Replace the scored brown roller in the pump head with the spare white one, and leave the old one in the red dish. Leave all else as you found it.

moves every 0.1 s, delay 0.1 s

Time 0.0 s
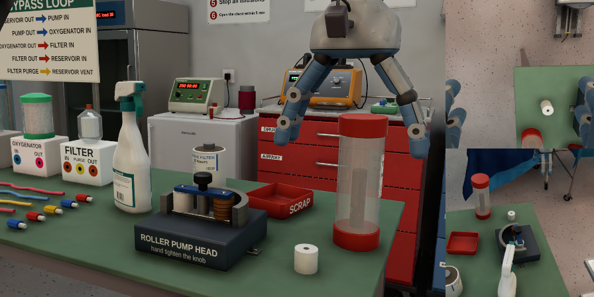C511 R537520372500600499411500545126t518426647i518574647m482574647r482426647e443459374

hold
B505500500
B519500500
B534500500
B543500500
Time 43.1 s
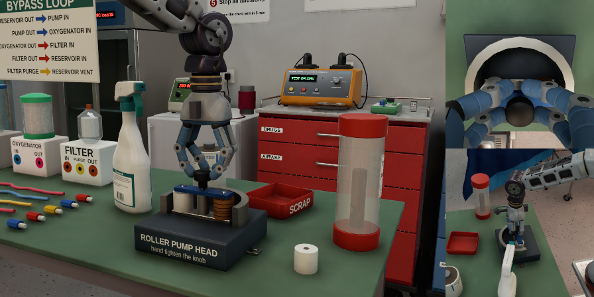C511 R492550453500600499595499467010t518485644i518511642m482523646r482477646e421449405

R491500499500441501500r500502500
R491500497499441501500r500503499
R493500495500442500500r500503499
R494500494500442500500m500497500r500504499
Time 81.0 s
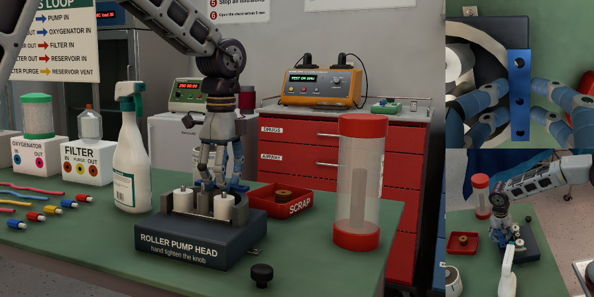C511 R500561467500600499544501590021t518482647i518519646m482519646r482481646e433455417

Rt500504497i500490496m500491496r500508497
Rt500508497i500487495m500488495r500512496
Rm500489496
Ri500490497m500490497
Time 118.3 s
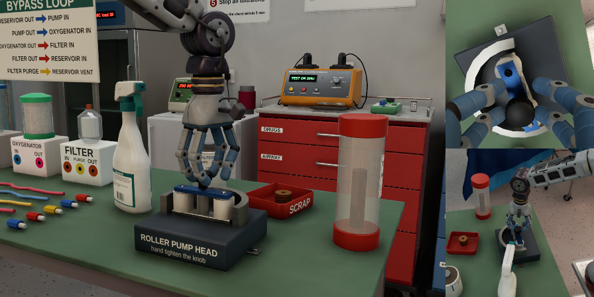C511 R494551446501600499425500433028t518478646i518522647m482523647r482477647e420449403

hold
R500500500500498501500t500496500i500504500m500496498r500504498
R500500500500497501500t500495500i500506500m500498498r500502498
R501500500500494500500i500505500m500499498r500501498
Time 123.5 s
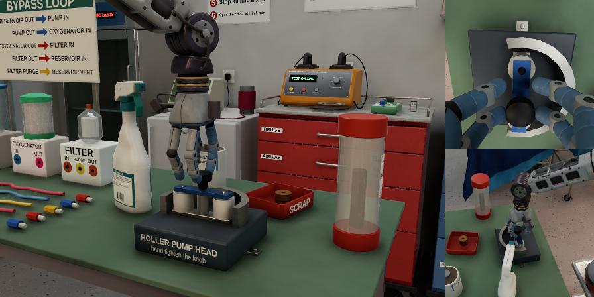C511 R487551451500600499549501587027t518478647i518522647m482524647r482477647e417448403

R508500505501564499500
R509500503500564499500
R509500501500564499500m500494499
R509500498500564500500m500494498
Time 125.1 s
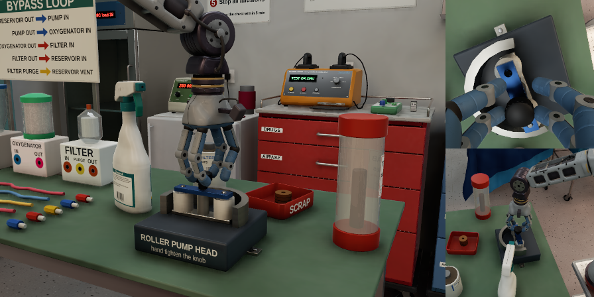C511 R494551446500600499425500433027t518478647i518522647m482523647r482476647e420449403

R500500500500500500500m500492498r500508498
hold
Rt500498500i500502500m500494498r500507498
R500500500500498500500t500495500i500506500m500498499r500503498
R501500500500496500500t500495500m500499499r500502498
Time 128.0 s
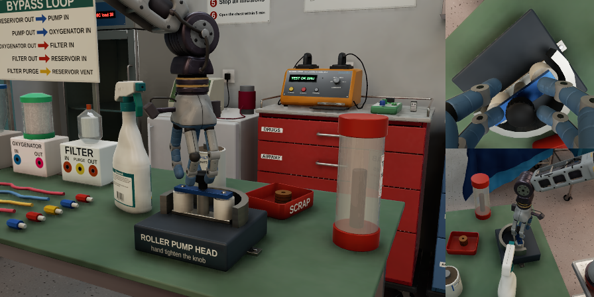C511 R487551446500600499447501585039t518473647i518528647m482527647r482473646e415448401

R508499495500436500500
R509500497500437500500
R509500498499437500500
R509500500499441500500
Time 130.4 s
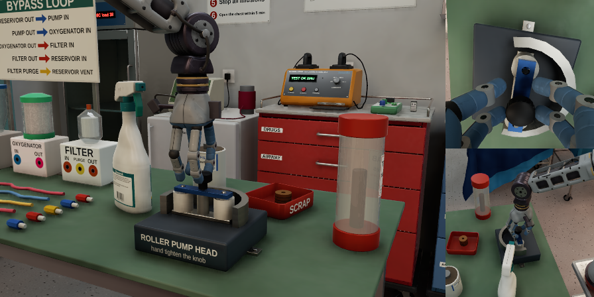C511 R487551451500600499540501592028t518478647i518522646m482524647r482477648e416448403

R507501506501564499500m500495499
R508500505501563499500
R509500503500563500500m500495498r500504498
R510501501500564500500m500494498
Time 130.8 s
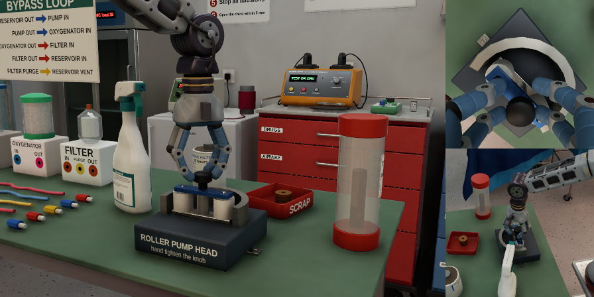C511 R489551453501600499593500537028t518478647i518522646m482524648r482477647e419449405

R509500498500564500500r500505498
R509500496500564499500
R508500495500563499500
R506500493500563499500m500494498
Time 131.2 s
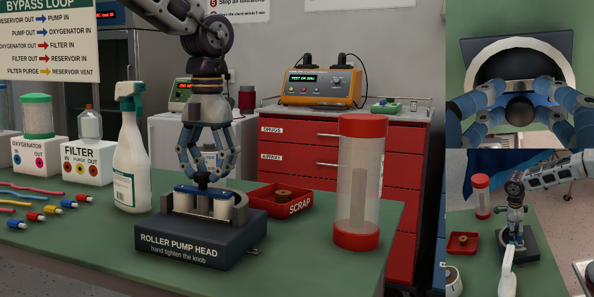C511 R494551452500600499581499441028t518478647i518522646m482523647r482477647e422450406

R505500492501564499500r500506499
R503500491500564500500m500493498
R501500491500564500500
R499500491500563500500r500507498
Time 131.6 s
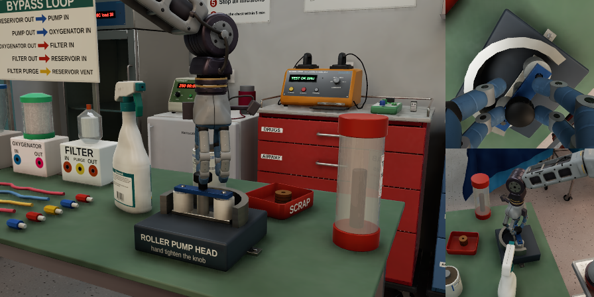C511 R495551449500600499504499400028t518478647i518522646m482523647r482477647e422450405

R496500491500563499500
R495500492500560500500
R496500495500539500500m500492498
R499500498500516500500
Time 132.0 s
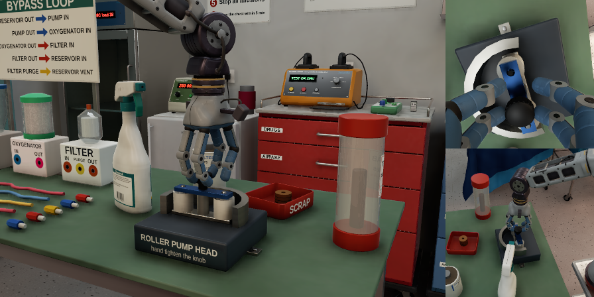C511 R494551446500600499428500431028t518478647i518522646m482523647r482477647e420449403

Rr500508498
hold
Rt500498500i500502500m500494498r500506498
R500500500500498500500t500494500i500506500m500498498r500502498
R501500500500496500500t500495500m500499499r500501499
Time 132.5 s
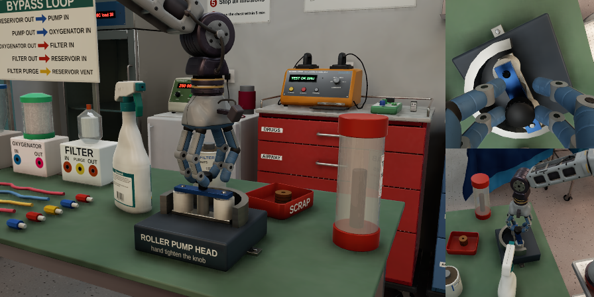C511 R494551446500600499424500435030t518477647i518523646m482523647r482477647e420449403

R501500501500494500500m500499499r500501499
R501499501500489500500m500500499r500500499
R502500504500470500500m500500499
R504500507500450500500m500501500r500499500
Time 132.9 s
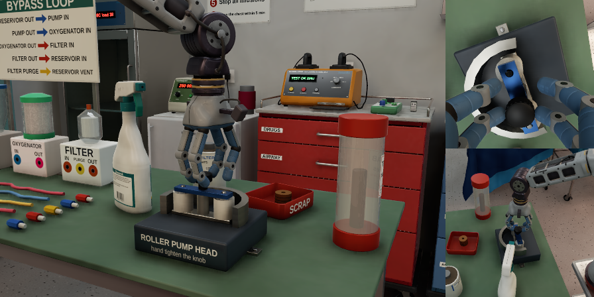C511 R494551446500600499433500425039t518473647i518527646m482524646r482475646e420449403

R504500509499439500500
R502500509499437500500m500502501r500498501
R499500509500437501500r500498501
R497500509500437501500m500502501
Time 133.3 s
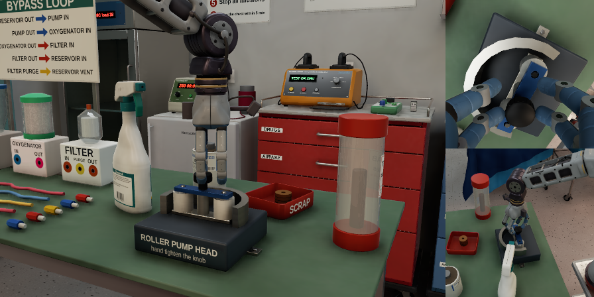C511 R495551450500600499511498401039t518473647i518528646m482526646r482474646e422450405

R495500509500436500500
R494500508500436500500m500501500
R493500505500437500500
R492500503500437501500
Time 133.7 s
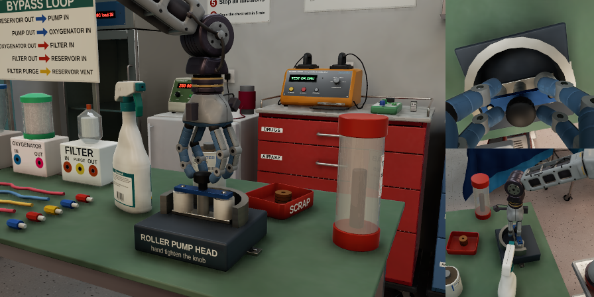C511 R493551453500600499585499447039t518473647i518528646m482527647r482473647e422450406

R490500501500436501500
R490500499500436501500
R490500497500437500500
R492500496500437500500
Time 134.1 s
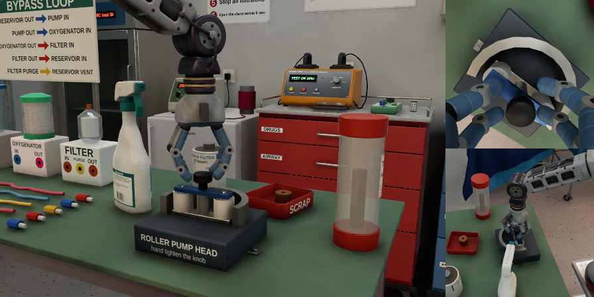C511 R489551453500600499594500533039t518473647i518528646m482527647r482473647e420449405

R493500494500436501500
R495500492500436501500
R497500491500437500500
R498500491500437500500
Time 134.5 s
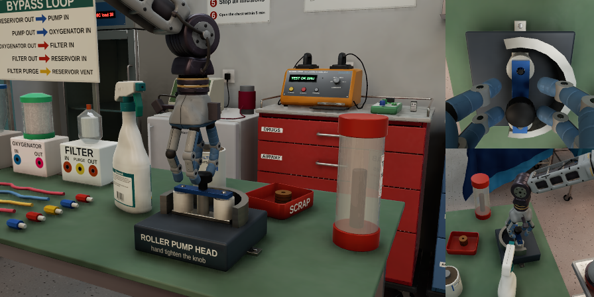C511 R487551450500600499533501595039t518473647i518528646m482527647r482473647e417448403

R501500491499436500500
R503500491499436500500
R505500492500436500500
R506500493500437501500
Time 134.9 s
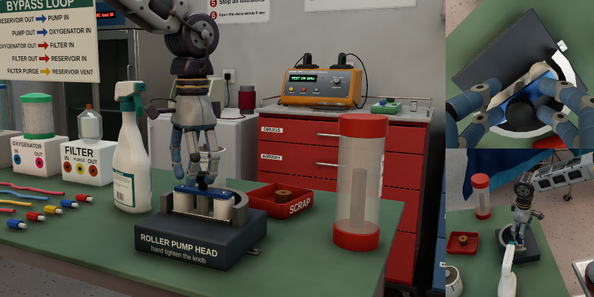C511 R487551447500600499446501584039t518473647i518528646m482527647r482473647e416448401

R508500494500437500500
R509500496500436500500
R509499498500436500500
R509500501499441500500
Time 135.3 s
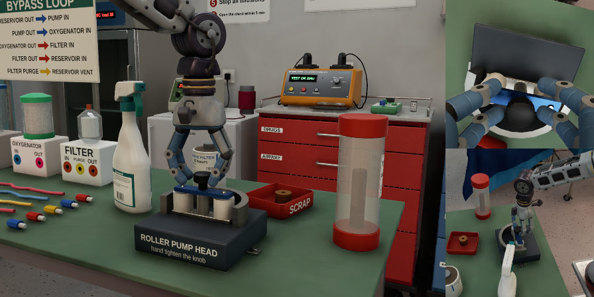C511 R491551445500600500401500511039t518473647i518528646m482527647r482473647e417448401

R506500501499462500500
R502501501500484500500
R500500500
hold
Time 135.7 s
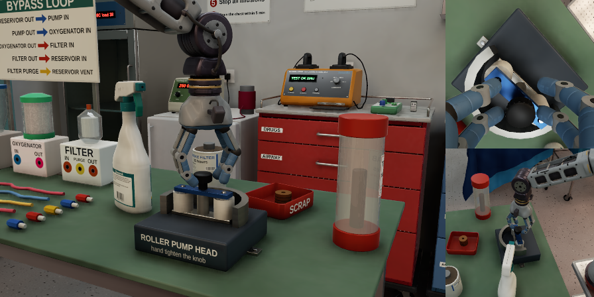C511 R492551445500600499406500466039t518473647i518528646m482527647r482473647e419449402

Rt500502500i500499500m500498500r500502500
R499500500500502500500t500505500i500496500m500495500r500505500
R499500500500504500500
R499500499500506500500i500496500
R499500499500511500500t500503499i500496499m500495499r500505498
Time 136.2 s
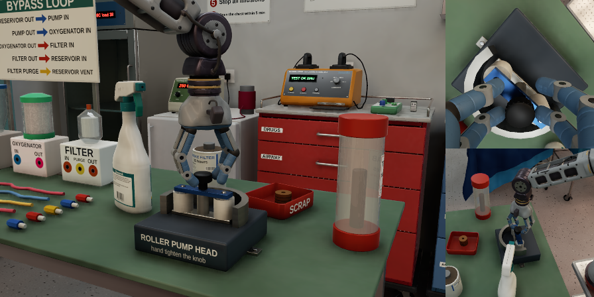C511 R492551445500600499405500468032t518477647i518525646m482524647r482476647e419449402

R495500499500530500500t500507497i500490497m500488496r500512496
R492500500500550500500t500499500i500499501m500498500r500502500
R491500502500561500500t500498501m500498500
R491500504500563500500i500504502r500502500
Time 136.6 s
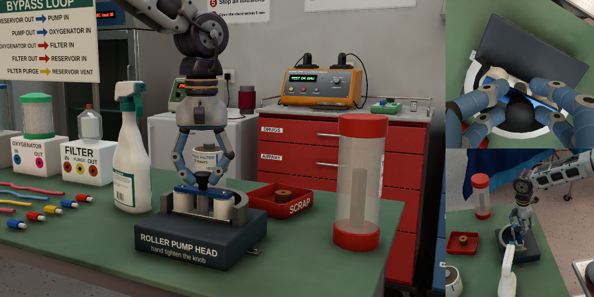C511 R491551444500600499400500508021t518481645i518518645m482523646r482477646e417448402

R492500505500563500500m500497500
R493500506500564500500r500503500
R495500508500564500500m500496499r500504499
R497500509500564500500
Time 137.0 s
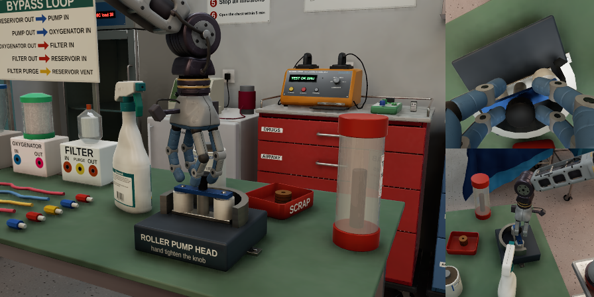C511 R487551446500600499443501582028t518478646i518522647m482524647r482476647e416448401

R500500510500563500500m500495499r500504499
R502500510500563499500r500504499
R504500509500564499500
R505500507501564500500m500495499r500505499
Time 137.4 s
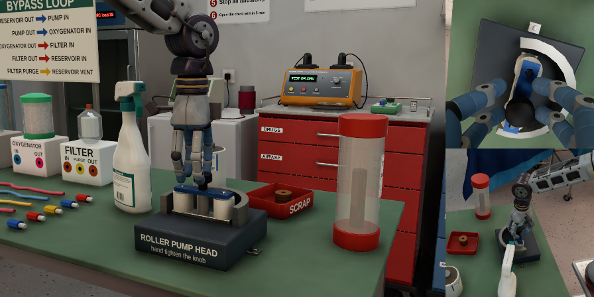C511 R487551450500600499529501596028t518478646i518522647m482524647r482476647e417448403

R507500506501564500500
R508500505500564500500m500494498
R509500503500564500500r500505499
R509500500500563500500r500506498
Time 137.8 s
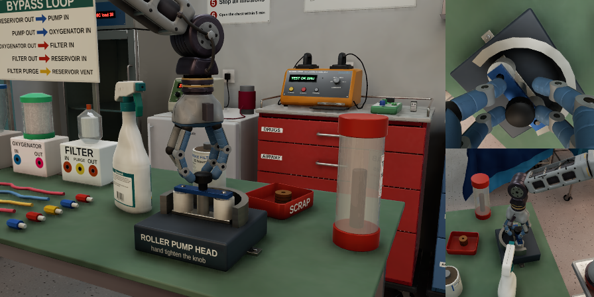C511 R489551453500600499593500537028t518478646i518522647m482524647r482476647e419449405

R509500498500563499500
R509500496500564499500m500493498
R508500495500564499500
R506500493500564500500r500506498
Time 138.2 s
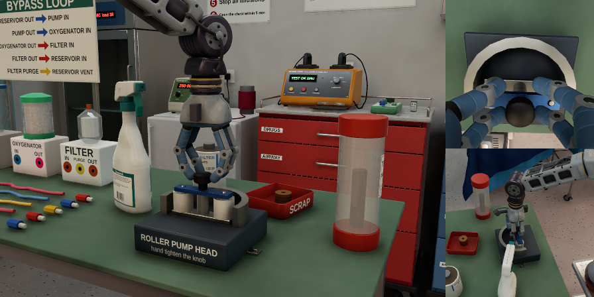C511 R493552453500600499587499450028t518478646i518522647m482524647r482477647e422450406

R504499492500563500500m500493498r500507498
R503499491500563500500
R501500490500564499500m500492497
R499500490500564499500
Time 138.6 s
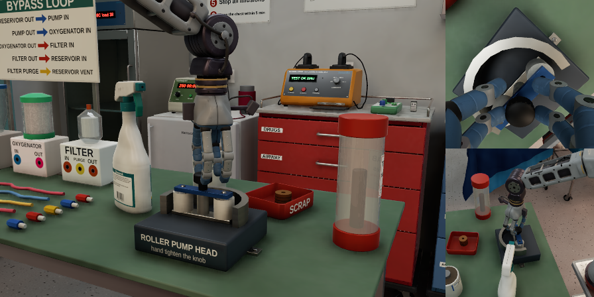C511 R495552450500600499516499401028t518478646i518522647m482523647r482477647e422450405

R496499491500564500500r500508498
R495499493500559500500
R496499496500539500500m500492498
hold
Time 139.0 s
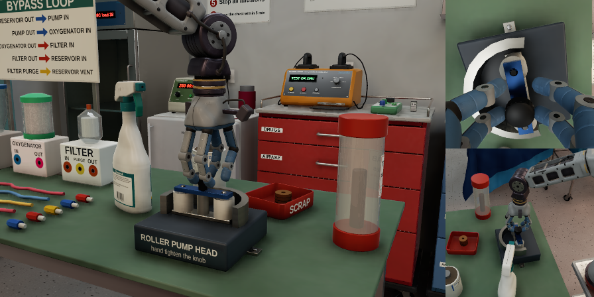C511 R494552446500600499434499425028t518478646i518522647m482523646r482476647e420449403

Rr500509498
Rm500491498
Rt500498500i500502500m500493498r500507498
R500500500500498500500t500494500i500506500m500497498r500503498
R501500500500497500500m500498498r500502498
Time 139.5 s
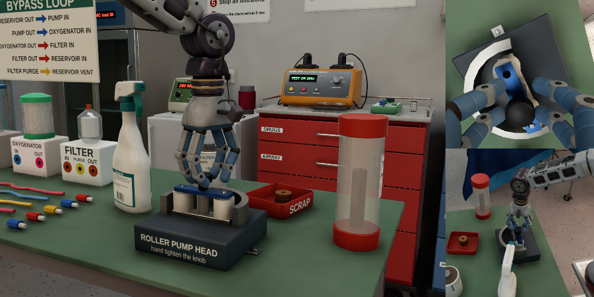C511 R494552446500600499424500435028t518478647i518522647m482523647r482477647e420449403

R501500500500494500500m500498498r500501498
R501499501500489500500m500499499r500501499
R502499504500470500500r500500499
R504500507500450500500m500500499
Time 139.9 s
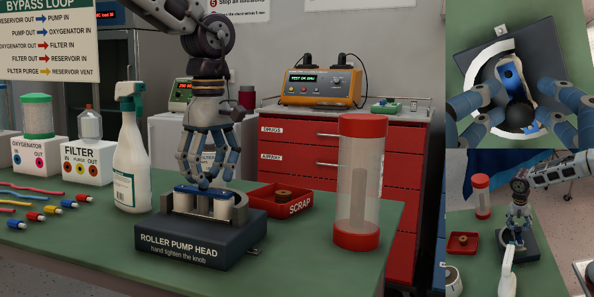C511 R494552446500600499430500428039t518472647i518528647m482524645r482476646e420449403

R504500509500439501500m500501500r500499500
R502500509500437501500r500499501
R499500509500437500500m500501501r500498501
R497500509500437500500m500502501r500498501
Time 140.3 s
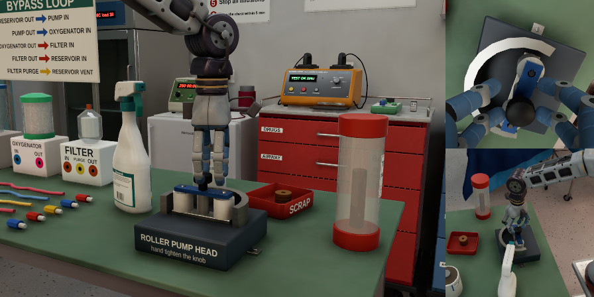C511 R495551449500600499500499400040t518472647i518528647m482525645r482475646e422450405

R495500509500436500500
R494500507500436500500
R493500505500437500500
R492500503500437501500
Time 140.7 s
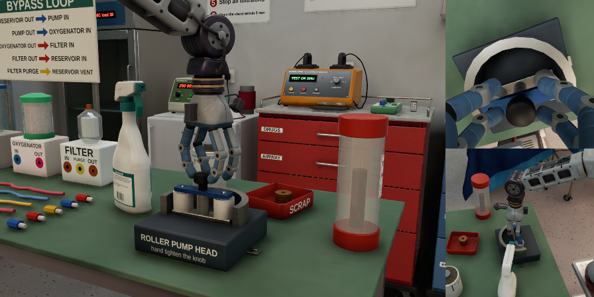C511 R494551453500600499578499438040t518472647i518528647m482527646r482473646e422450406

R490500502500436501500
R490500500500436500500
R491500497500437500500
R492500495500437500500
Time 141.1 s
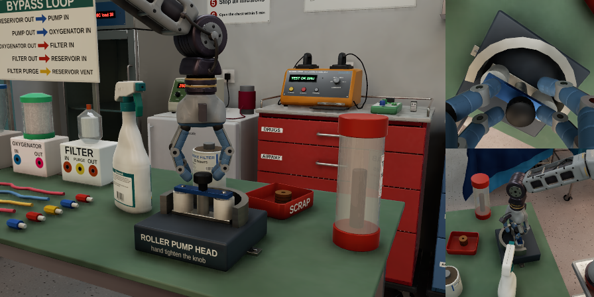C511 R490551453500600499597500523040t518472647i518528647m482527646r482473646e420449405

R493500493500436501500
R494500492500436501500
R497500491500437500500
R498500491500437500500
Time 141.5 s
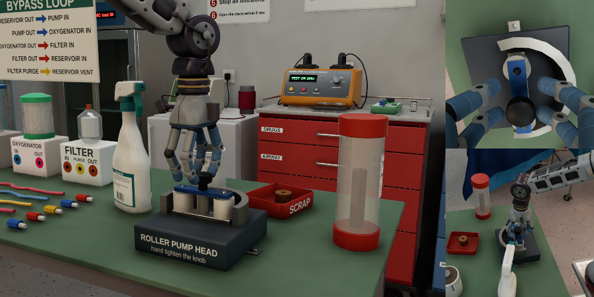C511 R487551451500600499543501590040t518472647i518528647m482527646r482473646e417448403

R501500491499436500500
R503500491499436500500
R505500492500436500500
R506500493500437500500
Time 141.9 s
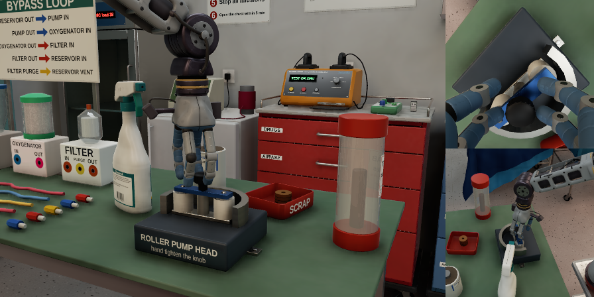C511 R487552447500600499467501594040t518472647i518528647m482527646r482473646e416448401

R508500495500437500500
R509499496499436500500
R510500498499436500500
R509500500500441500500
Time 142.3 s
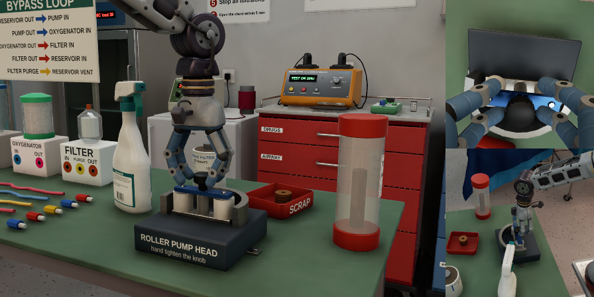C511 R490551445500600499402500522040t518472647i518528647m482527646r482473646e417448401

R505501501500462500500
R502500501500484500500
hold
hold
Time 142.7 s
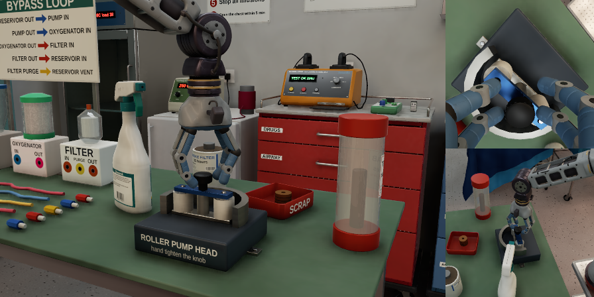C511 R492552445500600499406500466040t518472647i518528647m482527646r482473646e419449402

R499500500500501500500t500502500i500498500m500499500r500501500
R499500500500502500500t500505500i500494500m500496500r500505500
R499500500500504500500
R500500499500505500500t500505500i500494500m500496500r500505500
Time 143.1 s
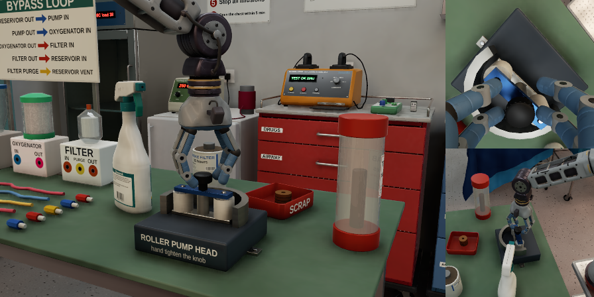C511 R492552445500600499406500467035t518474646i518526647m482526646r482474646e419449402

R499500499500506500500t500501500i500499500m500499500r500501500
R498500500500511500500t500506498i500490497m500490497r500511497
R495500500500529500500t500513495i500480492m500478492r500522492
R493500500500547500500t500519492i500473487m500471487r500530486
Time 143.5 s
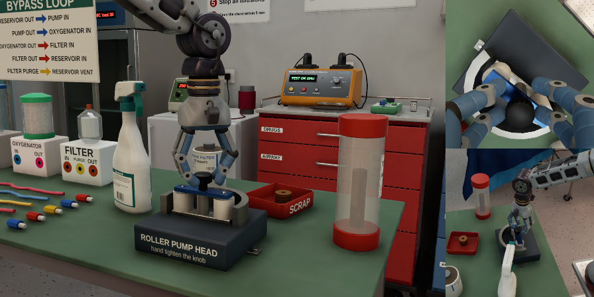C511 R492551445500600499403500477025t518479646i518520646m482524646r482476647e418448402

R491500501500558500500t500512495i500482491m500473489r500528488
R491500503500560500500t500489505i500516507m500497501r500503500
R492499505500561500500t500489505
R494499506500561500500m500496501r500504500
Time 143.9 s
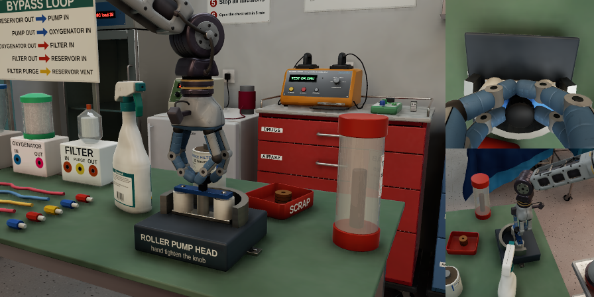C511 R489552445500600499412501548000t518489643i518504641m482523646r482477646e416448401

R495500508500561500500m500495500
R497501509500560500500m500494499r500506499
R499501509500560500500m500493498r500507499
R500501509500561500500m500493498r500508499
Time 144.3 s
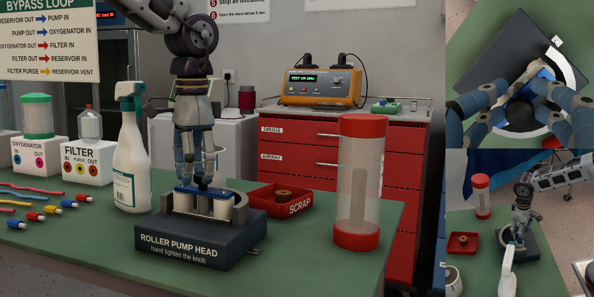C511 R487551448500600499479501598023t518480646i518519647m482523648r482476648e416448402

R502501509500561499500m500492498r500508498
R504500508500561499500m500491498r500509498
R506500506500561500500r500509497
R508500505501561500500m500490497r500510497
